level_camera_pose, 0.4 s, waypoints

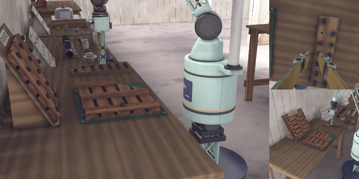R -193 521 2034, 0 100 -3, -23 2 97, 36. Base. Camera 613, 0 33 94, 100 1 0
R452630758500600497477502597036 B500500500

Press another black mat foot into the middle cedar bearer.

R450634763500600500477500597036
